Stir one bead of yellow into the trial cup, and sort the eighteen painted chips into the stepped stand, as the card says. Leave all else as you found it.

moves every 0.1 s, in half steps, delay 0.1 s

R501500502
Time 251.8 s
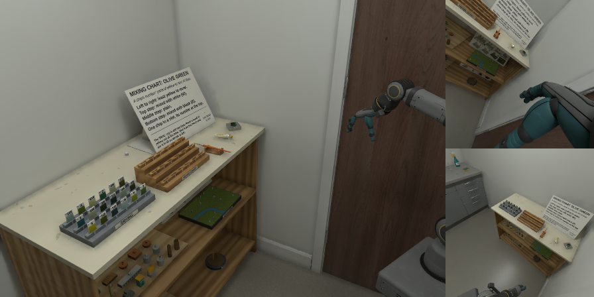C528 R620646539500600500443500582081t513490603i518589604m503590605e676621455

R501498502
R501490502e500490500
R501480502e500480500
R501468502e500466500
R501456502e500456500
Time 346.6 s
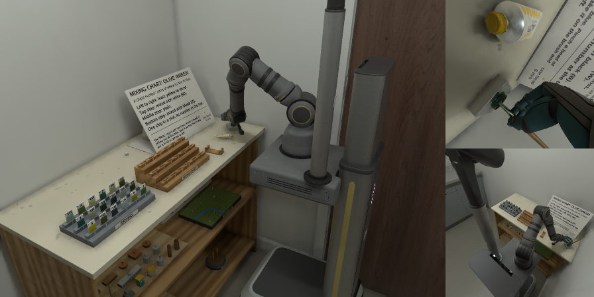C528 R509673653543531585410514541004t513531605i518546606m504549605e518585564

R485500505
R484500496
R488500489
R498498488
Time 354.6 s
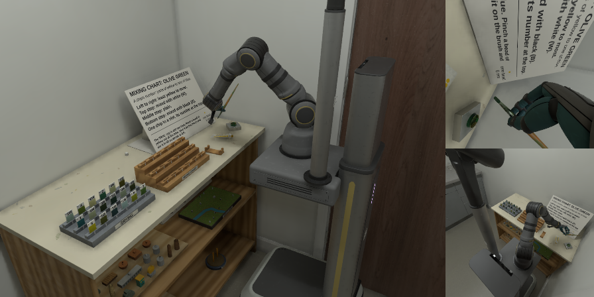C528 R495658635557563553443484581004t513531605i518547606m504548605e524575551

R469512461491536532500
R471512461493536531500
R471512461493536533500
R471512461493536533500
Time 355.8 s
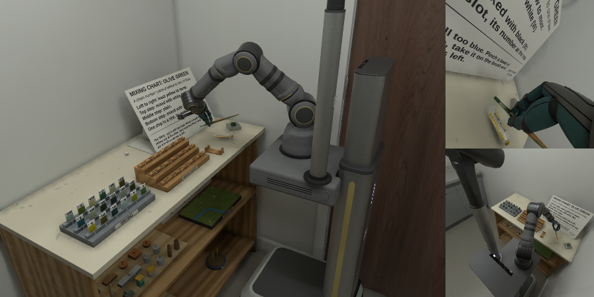C528 R480665614532594514511482598004t513531605i518547606m504548605e521579551

R473512460492536534500
R473512460492536534500
R475512460492536534500
R476514461493534531500
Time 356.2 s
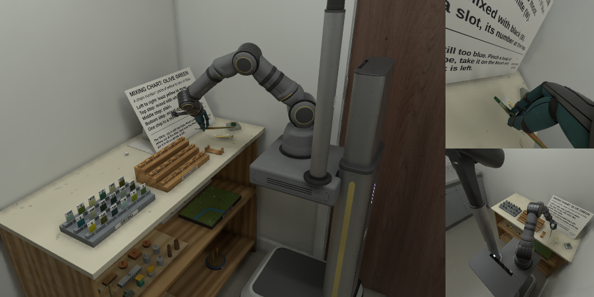C528 R475667608515599505533490594004t513531605i518547606m504548605e520579551

R479512467494530527500
R484510476496524520500
R489504485e502498508
R496502493498508507500e502498508
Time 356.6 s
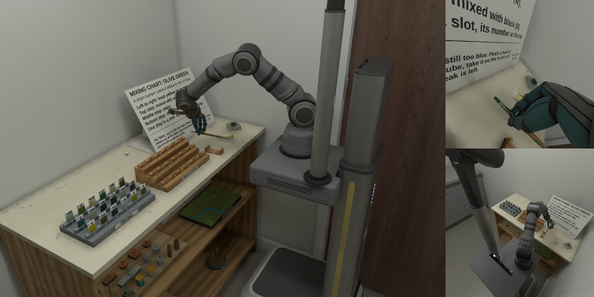C528 R471669602501600501549498587004t513531605i518547606m504548605e520579551

hold
hold
hold
R509514489499496498500
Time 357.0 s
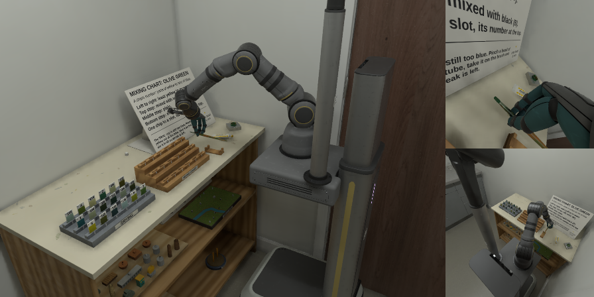C528 R471669601499600500551500586004t513531605i518547606m504548605e520579552

R519530480499494498500
R523546474499492498500
R522552477
R514550485498496501500
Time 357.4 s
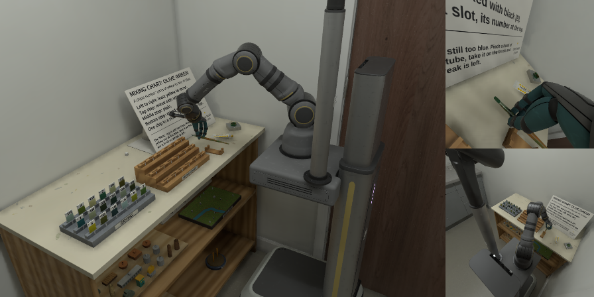C528 R473674598500600500548500587004t513531605i518547606m504548605e520579551

R508542493
R504526499
hold
hold
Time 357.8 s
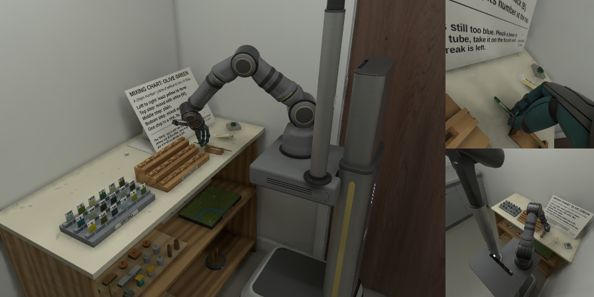C528 R475681597500600500547500588004t513531605i518547606m504548605e518581551

hold
R501500502
hold
Rt500504499i500496499m500499500
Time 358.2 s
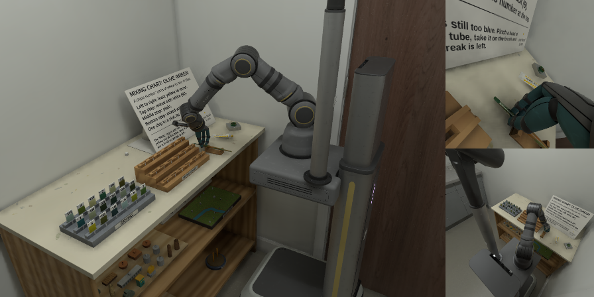C528 R475681597500600500547500588004t513531605i518547606m504548605e518581551

Rt500501500i500499500m500499500
Rt500499500i500501500m500501500
Rt500499500i500502500m500502500
Rt500498500i500503500m500503500
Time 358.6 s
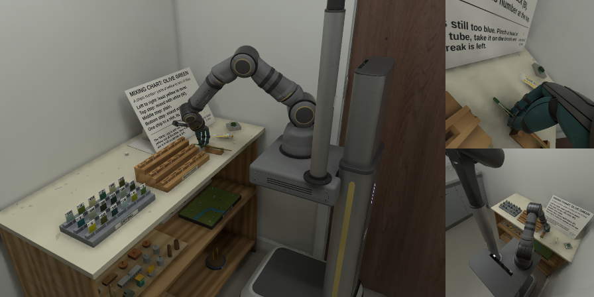C528 R475681597500600500547500588007t513529605i518548606m504549605e518581551

Rt500497500i500503500m500503500
Rt500492499i500509499m500508500
hold
Rm500504500
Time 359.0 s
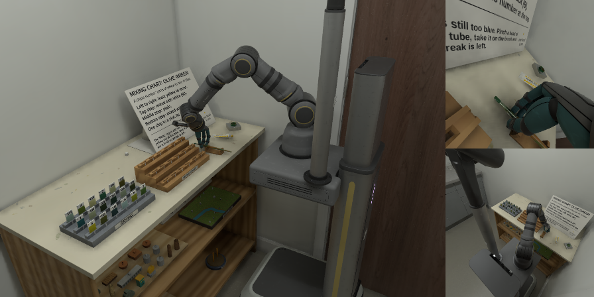C528 R475681597500600500547500588017t513525605i518553606m504555605e518581551

Rm500501500
hold
hold
R500490500
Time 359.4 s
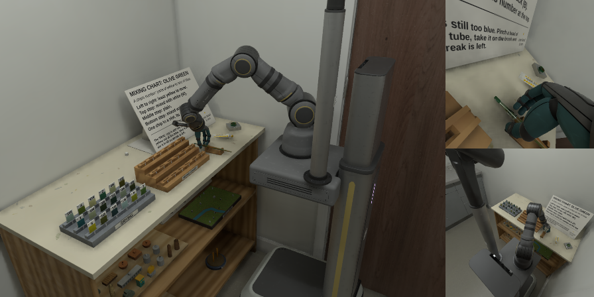C528 R475681597500600500547500588024t513521604i518558605m504557605e518581551

R500472500
R501454502
R501444502
R501452502
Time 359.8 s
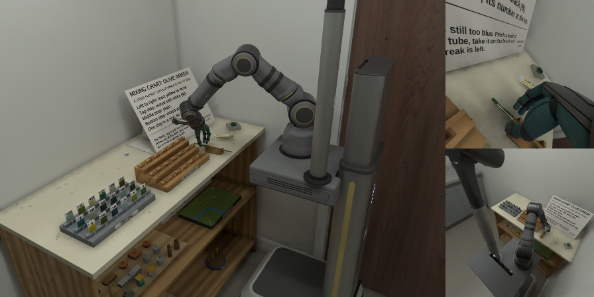C528 R475676597500600500547500588024t513521604i518558605m504557605e521578551

R501468502
hold
hold
hold
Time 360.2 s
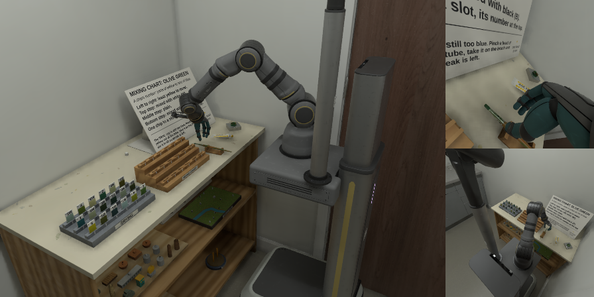C528 R475671597500600500547500588024t513521604i518558605m504557605e523576551

R500500500
hold
hold
hold
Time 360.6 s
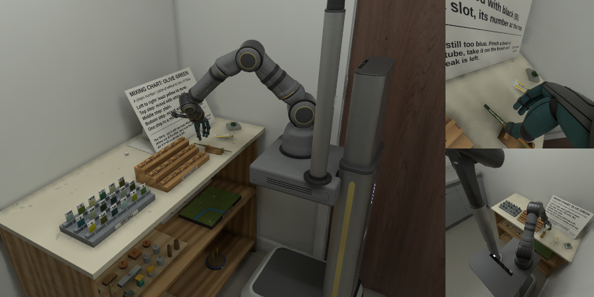C528 R475671597500600500547500588024t513521604i518558605m504557605e523576551

R500500500
hold
hold
R500500500500492500500t500502500i500498500m500498500
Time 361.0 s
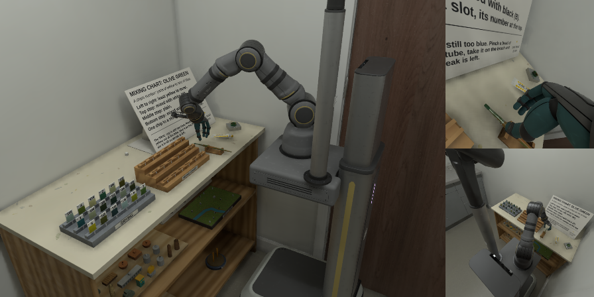C528 R475671597500600500547500588024t513521604i518558605m504557605e523576551

R500498500500482500500t500504499i500497499
R501496498500470500500t500502500i500498500
R503496495500460500500
R502496493500454500500t500504499i500497499m500499499e525476486
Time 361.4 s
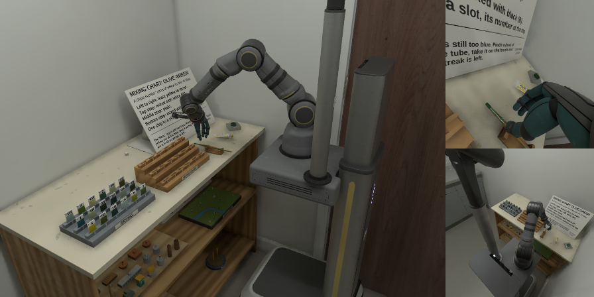C528 R475671596500600500538500592020t513523604i518556605m504556605e525574550

R500496494500452500500t500500501i500499500m499500500
R500494494500450500500t500502500i500498500m500499500
R501494496500450500500t500504500i500497500m500498500
R503494495500450500500t500501500i500501500m500499500
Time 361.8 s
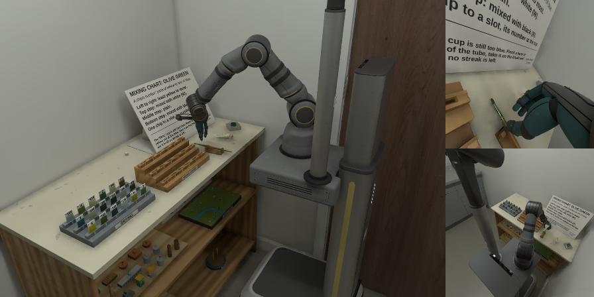C528 R475671595500600500512500599017t513525604i518554605m504555605e529570549

R503496495500450500500t500504499i500498499m500499499
R501494496500452500500t500498500i500501500m500500501
R501494496500452500500
R500494494500450500500i500501501m500500501
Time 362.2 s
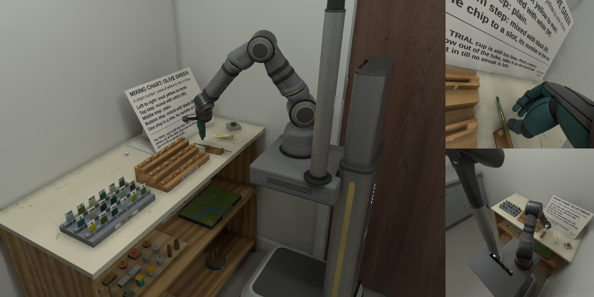C528 R475670594500600500484500599014t513527604i518553605m504554605e534567549

R500496494500450500500t500499501
R500496494500450500500
R501496496500452500500
R501494496498452501500
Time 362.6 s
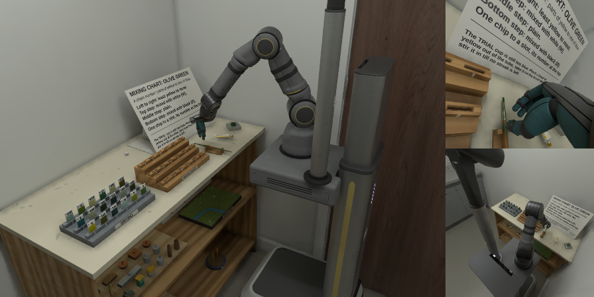C528 R475669593500600501457500590016t513525605i518554605m504554606e538565549

R501494496498450501500
R501494496498450501500
R501496496500450500500
R500496494500452500500
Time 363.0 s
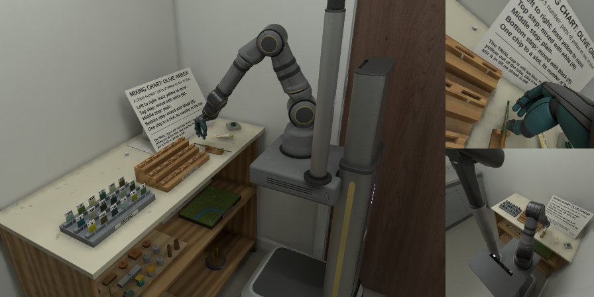C528 R475668592500600500434500575016t513525605i518554605m504554606e541563550

R502498493500452500500e519494521
R504496493498452501500
R505492494498450501500
R505484494498448501500
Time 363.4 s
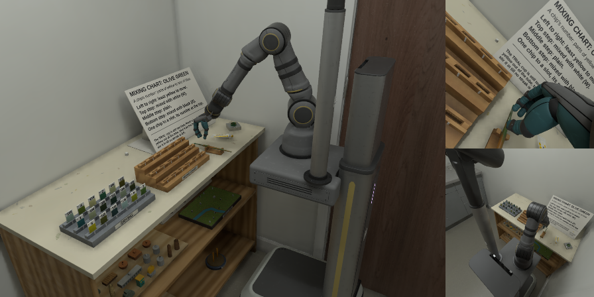C528 R475668591500600500417500555016t513525605i518554605m504554606e545562556

R505472494500452500500
R508448491501466502500
R512420486
R519394480500500500500
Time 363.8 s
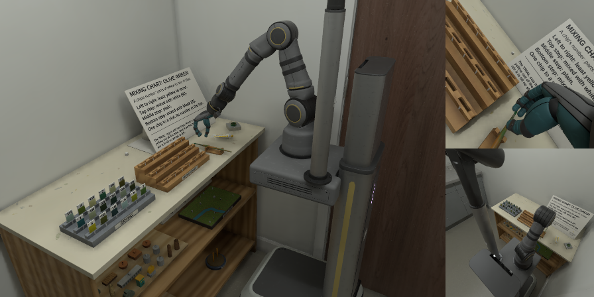C528 R476663589500600500406500533016t513525605i518554605m504554606e553560558

R525374478498512501500
R529364479499520498500
R532360482500524500500e592494426
R530360482499524498500
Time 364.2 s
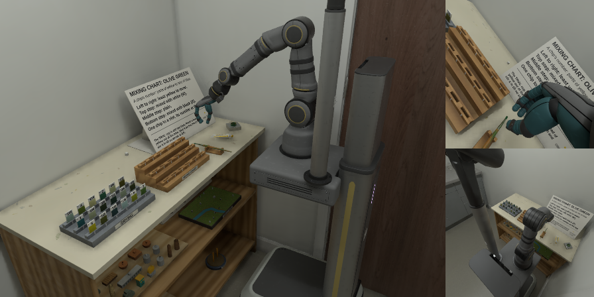C528 R480643585500600500407500538016t513525605i518554605m504554606e567557545

R528364483500522500500
R524384482499518498500
R519408486500514500500
R512442492
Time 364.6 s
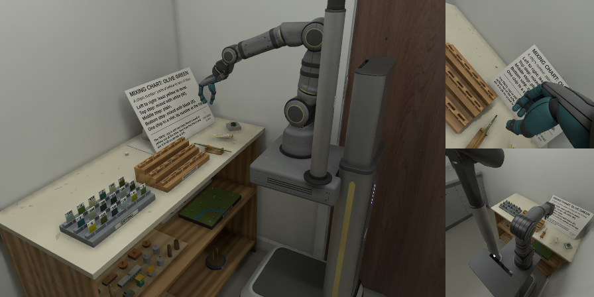C528 R484623582500600500413500548016t513525605i518554605m504554606e577559536

hold
hold
hold
hold
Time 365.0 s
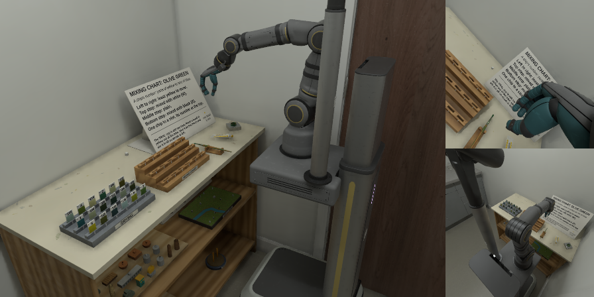C528 R485617581500600500414500551016t513525605i518554605m504554606e578559534

hold
hold
R497500503
hold
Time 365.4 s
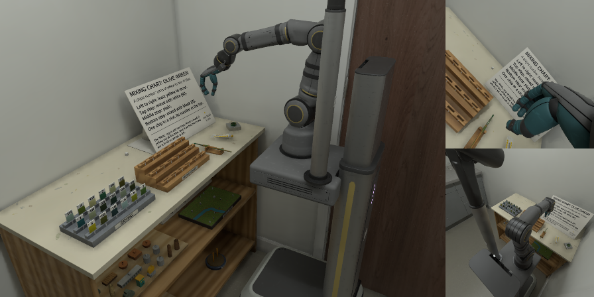C528 R485617581500600500414500551016t513525605i518554605m504554606e578559534

R497498505
hold
hold
hold
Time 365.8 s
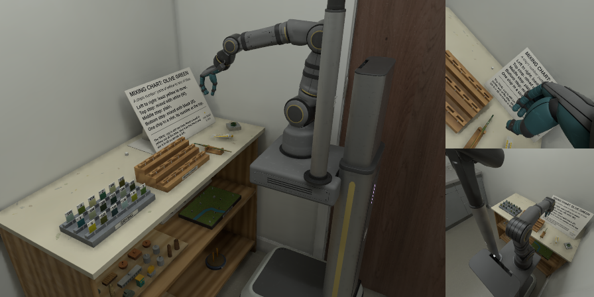C528 R485617582500600500414500551016t513525605i518554605m504554606e578559535

hold
B499505500
B498515500
B497526500
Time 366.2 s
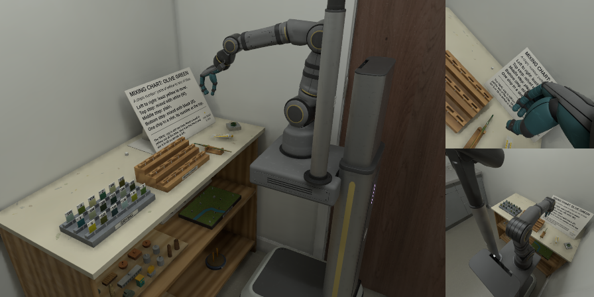C528 R485617581500600500414500551016t513525605i518554605m504554606e577559532

R496500495 B496536500
B494545500
B493554500
B492560501
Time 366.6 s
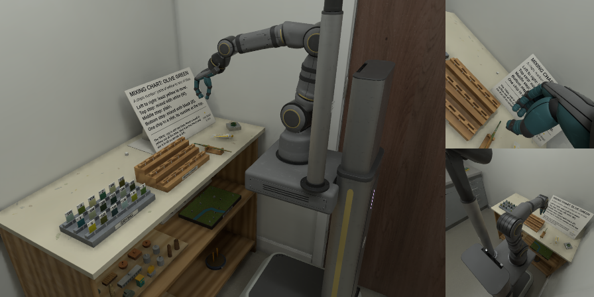C528 R478617567500600500414500551016t513525605i518554605m504554606e570559516

B491565501
B491569500
B491571500
B491571500
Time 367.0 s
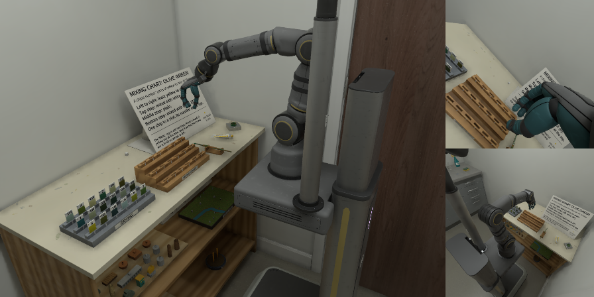C528 R468617541500600500414500551016t513525605i518554605m504554606e558559490

B491569500
B491566500
B492560501
B493553500
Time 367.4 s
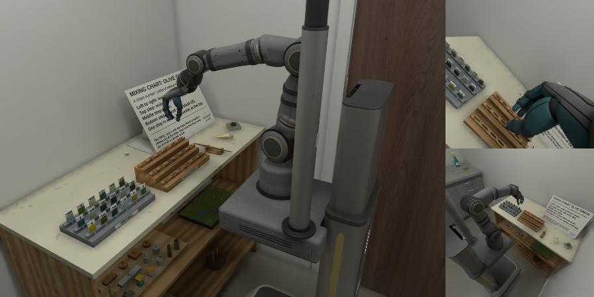C528 R456617515500600500414500550016t513525605i518554605m504554606e548559465

B494545500
B495536500
B497526500
B498515500
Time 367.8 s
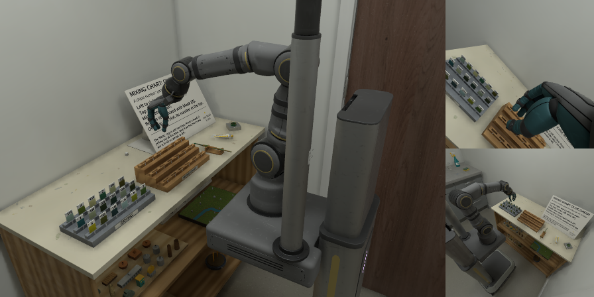C528 R449617499500600500414500550016t513525605i518554605m504554606e541559451

hold
hold
hold
hold
